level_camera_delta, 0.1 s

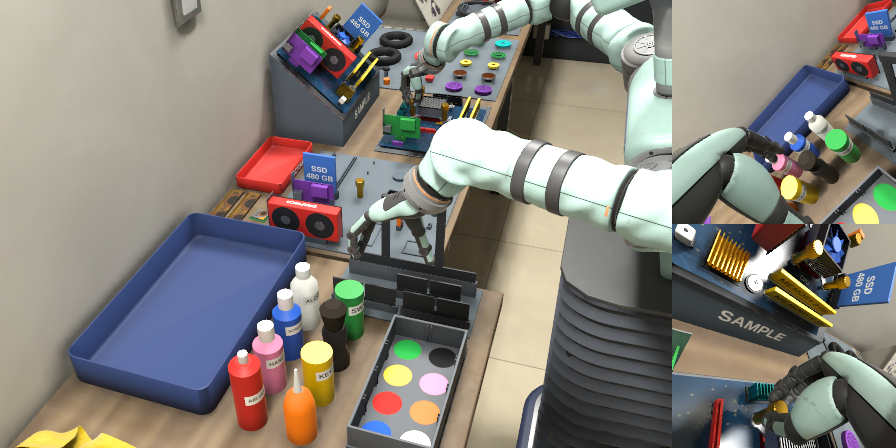R 154 776 1575, 1 100 -1, -49 1 87, 10, tips 13 28 104, 20 48 104, 5 52 105. L 55 608 770, 6 100 -2, 94 -6 -33, 81, tips 13 10 103, 18 -89 104, 3 -90 105. Base. Camera 841, -2 58 81, 100 4 0

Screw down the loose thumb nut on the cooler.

R500500502501555500490t501513496i499495498m499492497 L500500500 B500500500
